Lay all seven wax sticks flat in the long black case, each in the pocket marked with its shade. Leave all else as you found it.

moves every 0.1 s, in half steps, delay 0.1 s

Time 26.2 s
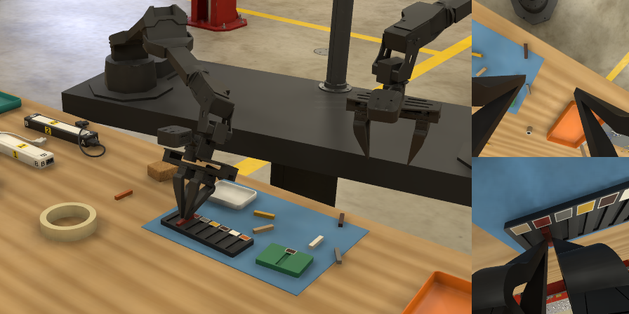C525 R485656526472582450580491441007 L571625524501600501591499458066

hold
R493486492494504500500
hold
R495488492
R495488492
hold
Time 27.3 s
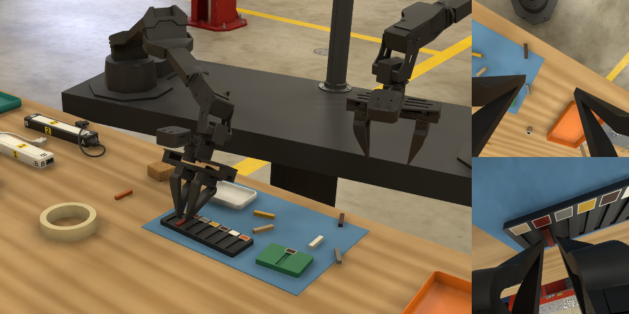C525 R484656525471581449579490440019 L571625524501600501591499458066

R499460490494500498500
R503416486488500495500
R499386486486500495500
R491370491488498495500
R472364498490496495500
R445380513496496496500
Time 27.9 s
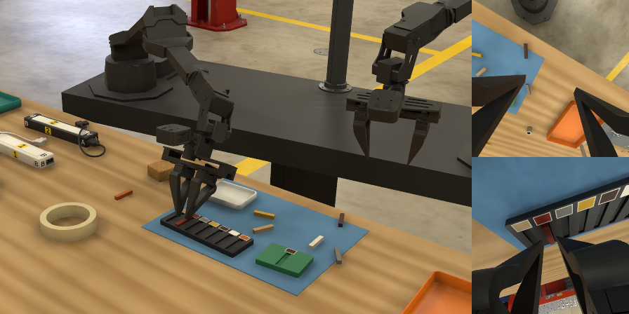C525 R484653526471581449580491440019 L571625524501600501591499458066

R420406531502496496505
R405426546504496494500
R402440560506496494500
R406452566504496494500
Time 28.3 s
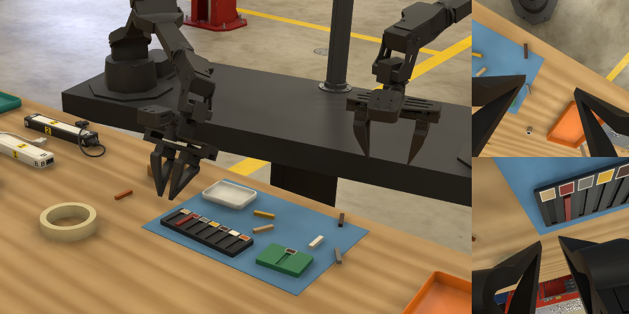C525 R474647531472584454581495442024 L571625524501600501591499458066

R417462569502496494500
R430468564500498494500
R444470557498498494500
R457472545496500494500
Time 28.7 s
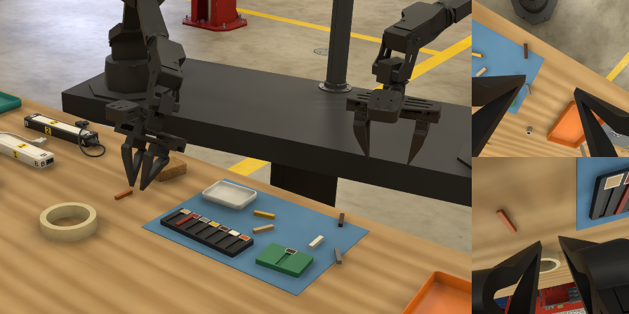C525 R460650542474588460582498443024 L571625524501600501591500458066

R468474534496500496500
R479478521
R487474509
R494466500
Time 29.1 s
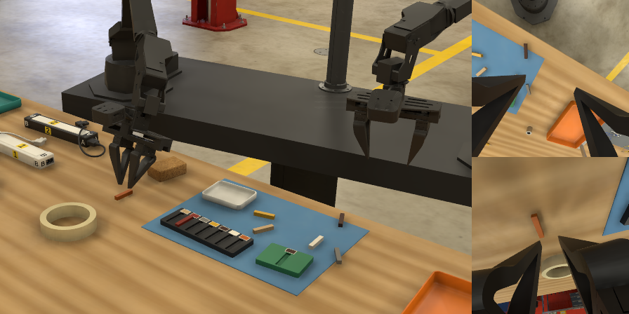C525 R454654550475590464582500443024 L571625524501600501591500458066

R497458492490500497500
hold
R499450488
R501462492492500497500
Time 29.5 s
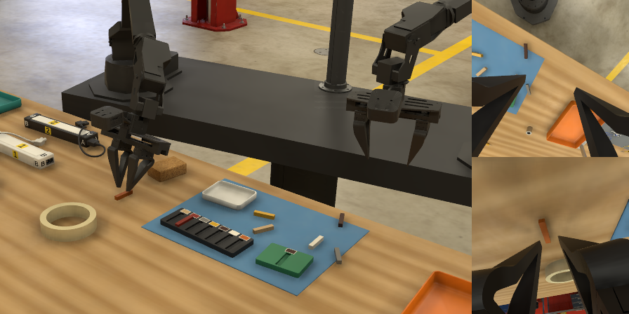C525 R453656551475590464582500443024 L571625524501600501591500458066

R500484498496504500500
R500498504500506500500
R499506508500508500500
R499512508
R500514504500504500500
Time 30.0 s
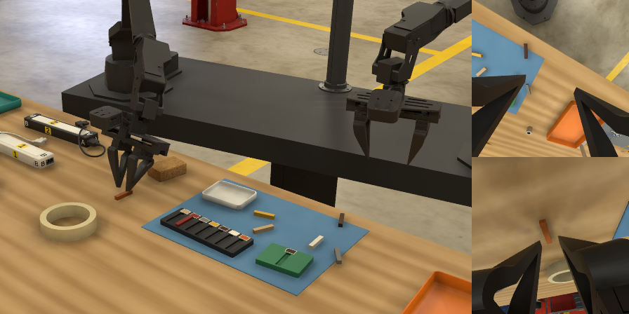C525 R453656552474590465580500440024 L571625524501600501591500458066

R500508500498502500500
hold
hold
R502496498
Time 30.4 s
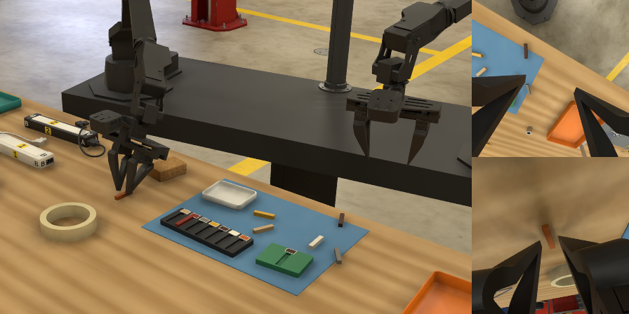C525 R453658553474590466579500439024 L571625524501600501591500458066

hold
hold
R502498498
R502498496498498500476
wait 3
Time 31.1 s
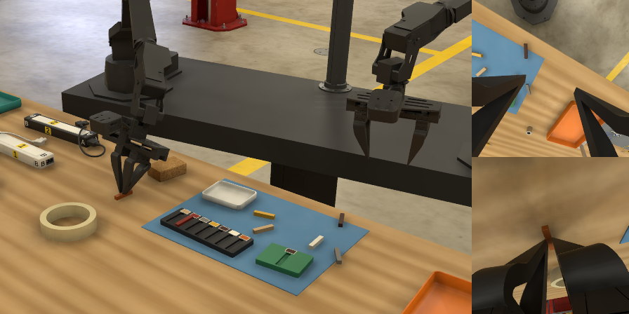C525 R453659553474590466579500439007 L571625524501600501591500458066

R504470492494500500500
R507428484488498497500
R520412475
R538420464492498499500
R565430450494500500500
R590442442494500500500
R606470447
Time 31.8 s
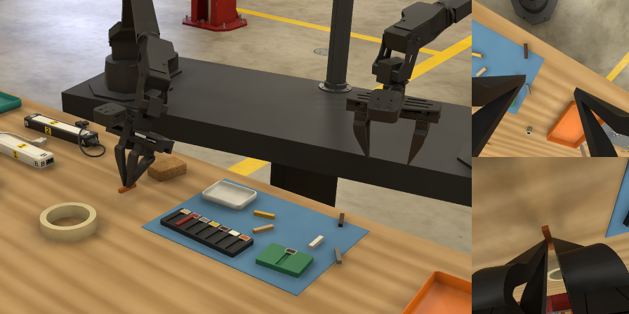C525 R457652549474590465579499439007 L571625524501600501591500458066

R611482451
R609488459
R604494467
R596498474
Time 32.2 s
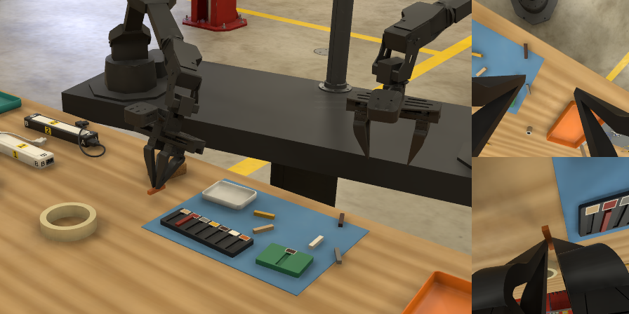C525 R472650542473590465580500439007 L571625524501600501591500458066

R587502481
R577506487496498498500
R565506492
R553506493
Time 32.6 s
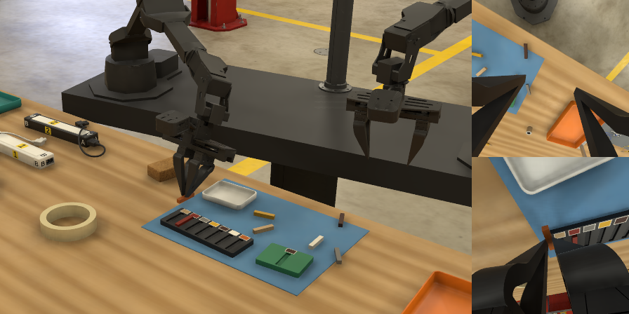C525 R485653540473590465580500440007 L571625524501600501591500458066

R542506495
R532506494494500498500
R523504491
R517496491
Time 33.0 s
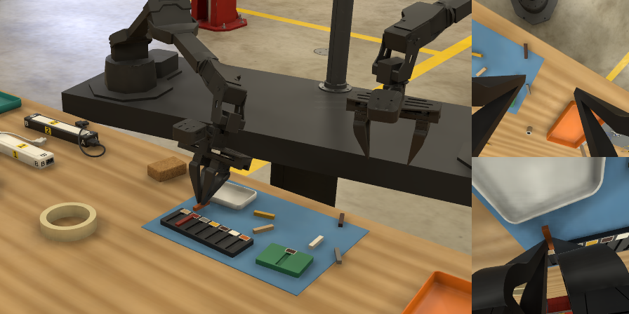C525 R492657540474590465580500440007 L571625524501600501591500458066

R511490489
hold
hold
R507486490494500498512
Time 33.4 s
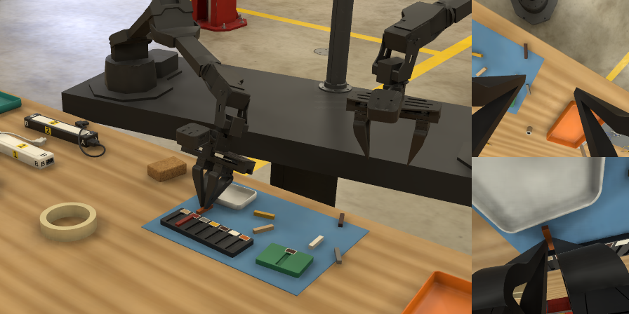C525 R493658540474590465580500440007 L571625524501600501591500458066

hold
hold
hold
R507474490 L496486496496500504460
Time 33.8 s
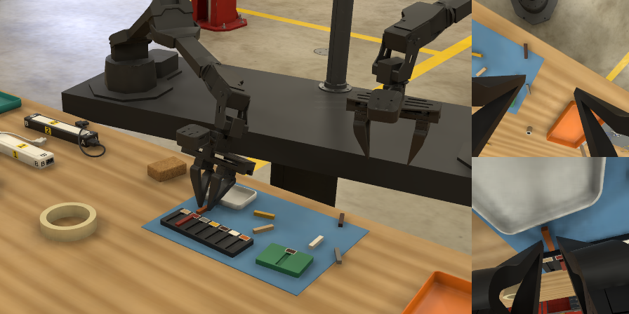C525 R493659540474590464580500440019 L571625524501600501591500458066

R507438488490498495500 L491492483488492501460
R507398484486498495500 L486500469478486497476
R499378488488500495500 L485516457468478492500
R488358493488500495500 L483530451465476490500
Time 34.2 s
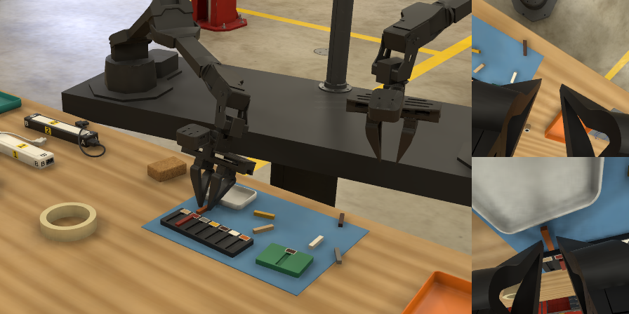C525 R493658540474590464580500440019 L571625523502600497592497462025

R474350498486500495500 L481538447460474491500
R455352507486500495521 L477540446456476495500
R434366522 L473542446454478499500
R418376537486500497500 L467542450454480501500
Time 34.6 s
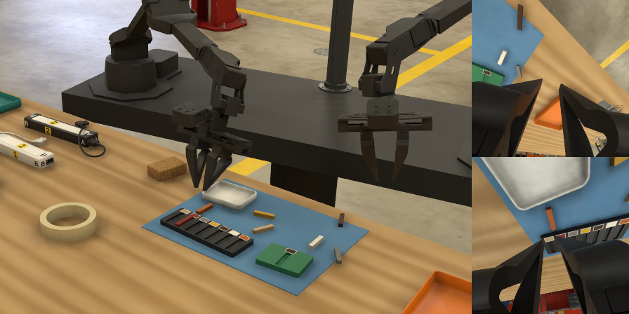C525 R490647541474590464580500440031 L569631515510597479596485478024

R407388552 L461544453454484505500
R402400568488498497500 L453544459455488509500
R399414580 L448546467457492513500
R398426590 L446546474461498516500
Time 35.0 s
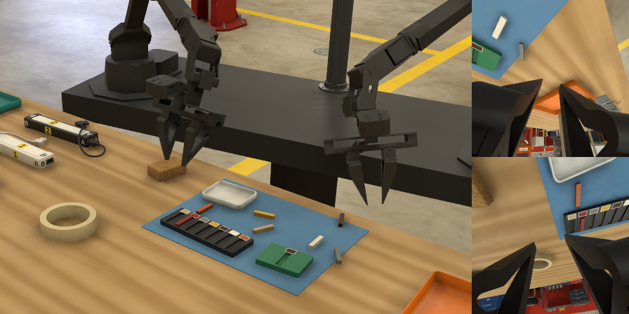C525 R477638549473589463581500441040 L564638507512589457598484494024

R400438596490498495500 L445544482467502518500
R401448600 L446542491473504518500
R410454594492498497500 L452540497479506517500
R420460587 L460538503483506513500
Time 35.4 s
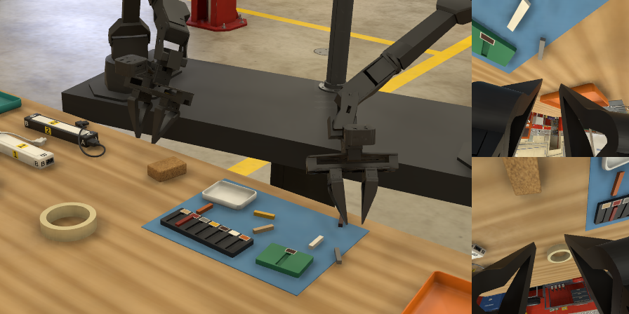C525 R462634564474589463581499441040 L556645504506580441600492499024

R435462570 L470532506489506509500
R449464553 L480524507
R466466532 L488512505496504504500
hold
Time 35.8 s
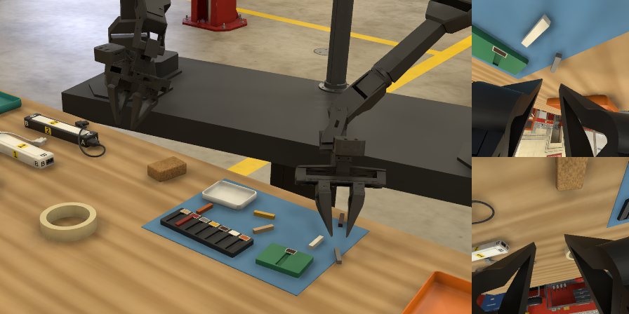C525 R451633577474589464581500441040 L551651504500576435600498498024

hold
hold
R498468498 L494504494
L493512486500500500500
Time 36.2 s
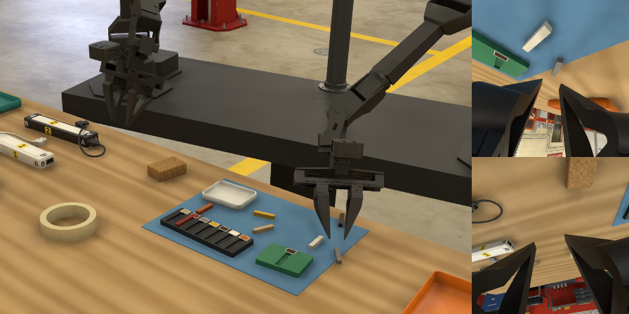C525 R448633579474589464581499441040 L551652504499576435600499498024

L493518482
L493516480500498502500
L495510484
L493506488
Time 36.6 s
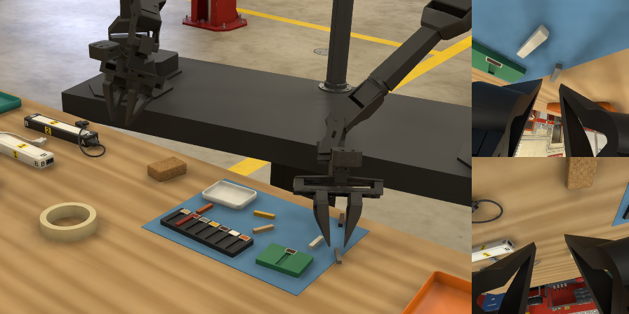C525 R448633579474589463581499441040 L551656503501576436600497498024

hold
hold
hold
hold
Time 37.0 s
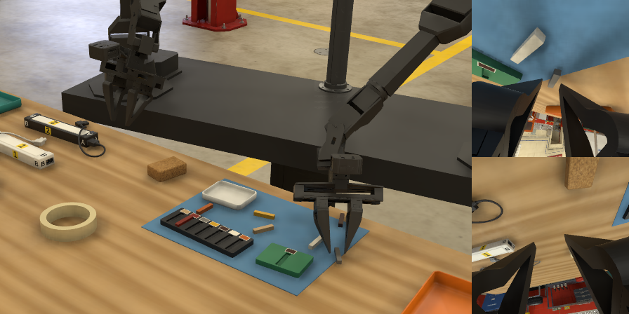C525 R448633579474589463581499441040 L551658503501577436600497498024

L492488494498500504476
hold
hold
hold
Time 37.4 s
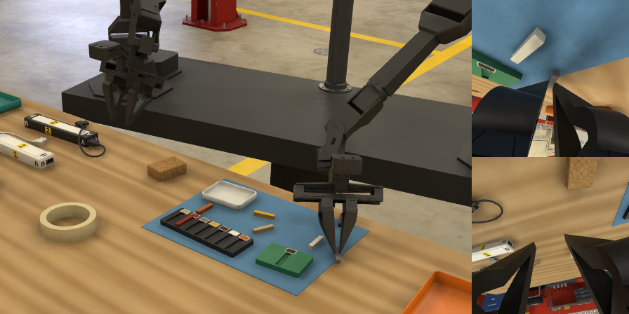C525 R448633579474589463581499441040 L551658503501577436600497498007

L490482493
L484450493496502506500
L472420494496504508500
L448422499498510506500
L416432505502518504500
L383440515504528504500
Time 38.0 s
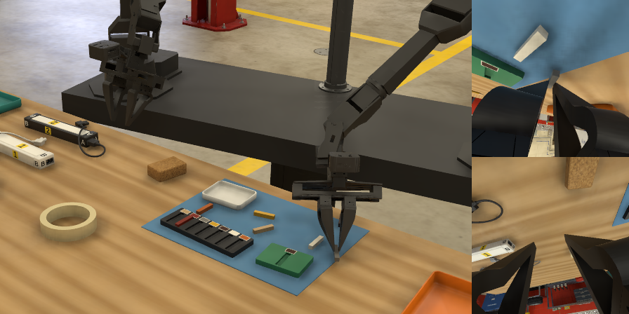C525 R448633579474589463581499441040 L550656503501577437600495496007

L362456521506536504500
L354474531506540502500
L349478539506542502500
L349480545506542504500
